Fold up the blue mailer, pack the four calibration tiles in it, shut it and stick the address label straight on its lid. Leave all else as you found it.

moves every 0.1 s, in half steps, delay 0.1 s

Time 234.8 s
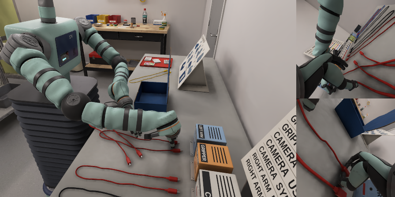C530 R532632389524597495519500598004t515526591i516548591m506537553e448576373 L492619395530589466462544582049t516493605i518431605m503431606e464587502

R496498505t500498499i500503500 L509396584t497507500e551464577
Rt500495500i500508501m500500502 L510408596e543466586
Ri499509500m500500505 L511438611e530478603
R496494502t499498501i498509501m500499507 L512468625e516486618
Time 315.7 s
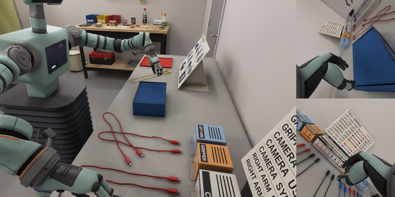C530 R481586301527596494594472478022t513522604i518557605m503557605e387561347 L518595488525597496459514590041t513489605i518437605m504434605e455578566

L499498502t500496500i500505500m500504500
Lt500496500i500505500m500504500
Lt500495500i500505500m500504500
Lt500495500i500505500m500504500
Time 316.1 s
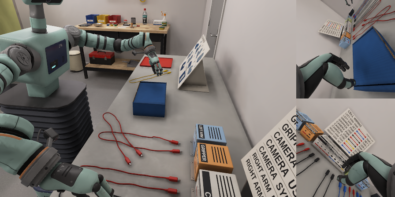C530 R482586301526596493594473478022t513522604i518557605m503557605e387561347 L518595488525597496459514590031t513484605i518443605m504439605e455578566

Lt500495500i500505500m500504500
R496496505 Lt500495500i500505500m500504500
L499498502t500495500i500505500m500504500
R496494505 Lt500495500i500505500m500504500
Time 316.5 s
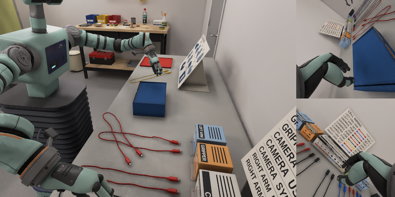C530 R481586301526596493594473478022t513522604i518557605m503557605e387561347 L518595488525597496459514590020t513479605i518449605m504444605e455578566

L499496502t500495500i500505500m500504500
Lt500495500i500505500m500504500
Lt499495500i500506500m500504500
Lt499495500m500504500
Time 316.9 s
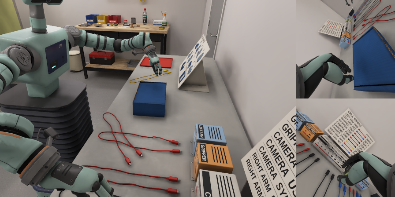C530 R481586301526596493594473478022t513522604i518557605m503557605e387561347 L518595488525597496459514590009t513473605i518455606m504449605e456578566

Lt500495499m500504500
Lt500494500m500504501 B500499500
Lt500495500m500505500 B500495500
Lt500496500m500505500 B500488500
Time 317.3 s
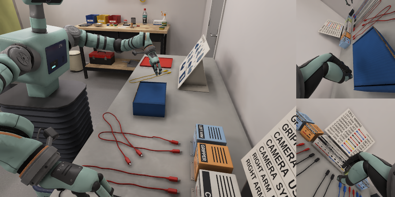C530 R481586301526596493594473478022t513522604i518557605m503557605e387561347 L518595488525597496459514590000t513468605i518458606m504453606e456578566

R497500497 Lt500496499i499503499m500502499 B501481500
Lt501489496i499507497m500503498 B501474500
Lt501492497i499506498m500502499 B501466500
Lt501496499i500503499m500501500 B501460500
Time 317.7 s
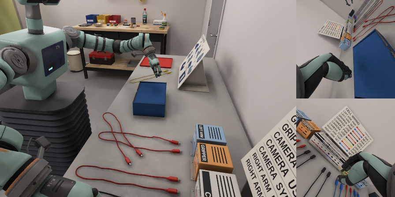C530 R481586292526596493594473478022t513522604i518557605m503557605e387561339 L517596479525597496459514590000t512465604i518458605m504457604e455578558

B502454499
B502448499
B502443500
B502439500
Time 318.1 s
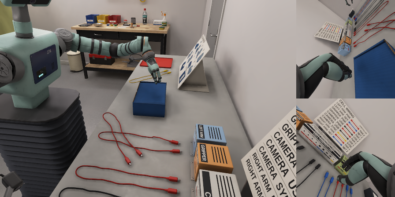C530 R479586271526596493594473477022t513522604i518557605m503557605e385561319 L516595457525597496459514590000t512465605i518458605m504457605e454578538

Lt501497499i500502499 B502436500
B502433500
B502431499
B502429499
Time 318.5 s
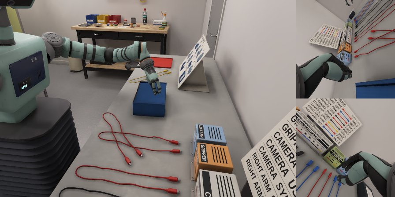C530 R477586242526596493594473477022t513522604i518557605m503557605e383561291 L513595428525597496459514590000t512466605i518459605m504458605e452578510

B502429500
B503429500
B503430499
B502432499
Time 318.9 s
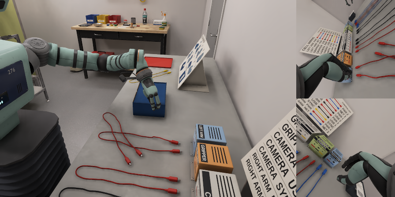C530 R474586210526596493593473477022t513522604i518557605m503557605e380561260 L511595396525597496459514590000t512466605i518460605m504458605e449578479

Lt501497498 B502435500
B502439500
Lt501496498 B502443500
L499498504 B502447500
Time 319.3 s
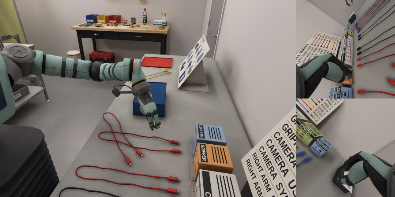C530 R472586182526596493593473477022t513522604i518557605m503557605e378561231 L509595368525597496459514590000t512467604i518460605m504458605e447578450

B501453499
B501459499
B501465500
B501472500
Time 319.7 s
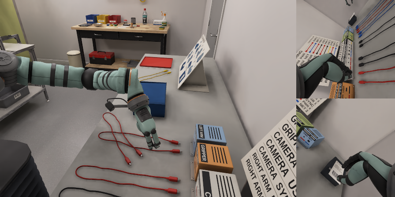C530 R470586162526596493593473477022t513522604i518557605m503557605e376561210 L508595348525597496459514590000t512467604i518460605m504458605e446578429

Li500499500 B501479500
B501486500
hold
hold
